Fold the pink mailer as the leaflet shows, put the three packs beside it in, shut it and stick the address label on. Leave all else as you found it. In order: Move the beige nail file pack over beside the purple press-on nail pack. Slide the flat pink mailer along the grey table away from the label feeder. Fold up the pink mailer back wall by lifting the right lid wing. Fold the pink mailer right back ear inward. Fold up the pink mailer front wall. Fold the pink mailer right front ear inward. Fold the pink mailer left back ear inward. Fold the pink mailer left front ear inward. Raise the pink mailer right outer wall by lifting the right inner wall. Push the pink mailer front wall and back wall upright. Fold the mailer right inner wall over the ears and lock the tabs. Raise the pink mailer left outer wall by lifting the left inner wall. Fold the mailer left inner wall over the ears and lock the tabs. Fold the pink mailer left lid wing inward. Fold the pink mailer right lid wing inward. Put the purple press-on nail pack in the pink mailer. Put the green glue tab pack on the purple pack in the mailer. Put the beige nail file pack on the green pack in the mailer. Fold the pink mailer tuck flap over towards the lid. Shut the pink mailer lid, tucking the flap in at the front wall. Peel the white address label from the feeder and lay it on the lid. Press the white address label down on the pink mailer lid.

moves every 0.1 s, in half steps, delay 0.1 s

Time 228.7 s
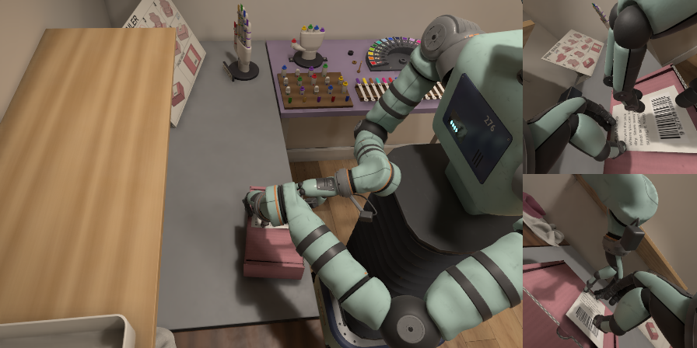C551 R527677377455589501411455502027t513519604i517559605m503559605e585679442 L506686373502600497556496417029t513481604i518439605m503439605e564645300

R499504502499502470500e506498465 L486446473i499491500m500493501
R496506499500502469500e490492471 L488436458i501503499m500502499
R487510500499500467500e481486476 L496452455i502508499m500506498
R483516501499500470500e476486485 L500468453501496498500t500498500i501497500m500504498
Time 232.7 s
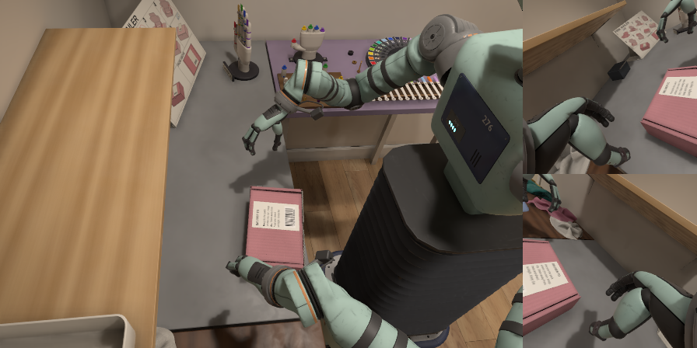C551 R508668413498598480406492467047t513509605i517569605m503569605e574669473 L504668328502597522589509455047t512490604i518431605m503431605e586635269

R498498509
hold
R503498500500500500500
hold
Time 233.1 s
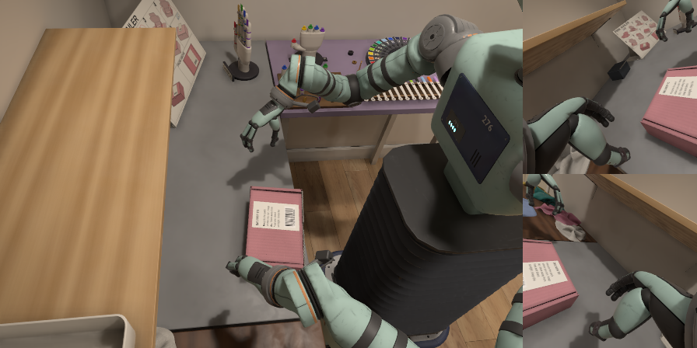C551 R507668416500598478408492461048t513509605i517569605m503570605e574668476 L504668328502597522589509455047t512490604i518431605m503431605e586635269

hold
hold
hold
hold
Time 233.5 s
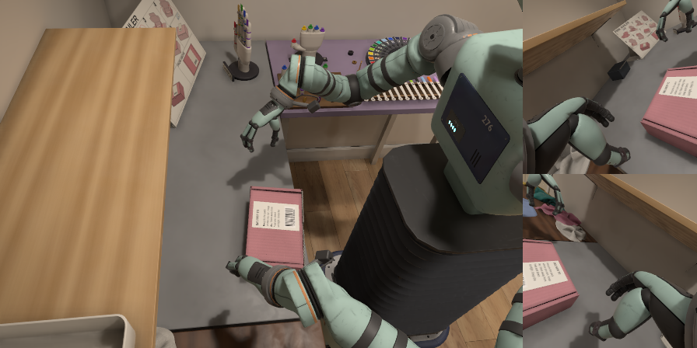C551 R507668416501597478408492461048t513509605i517569605m503570605e574668476 L504668328502597522589509455047t512490604i518431605m503431605e586635269

hold
hold
hold
hold
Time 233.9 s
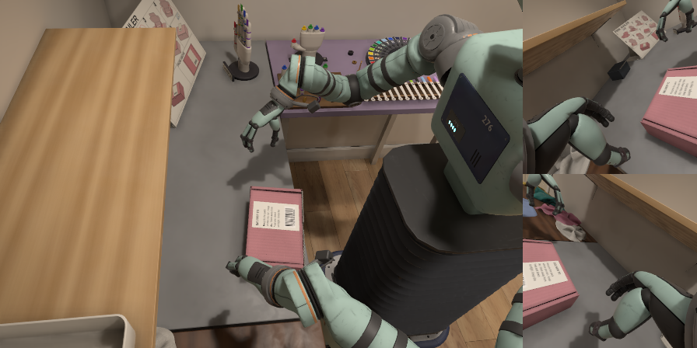C551 R507668416501597478408492461048t513509605i517569605m503570605e574668476 L504668328502597522589509455047t512490604i518431605m503431605e586635269

done
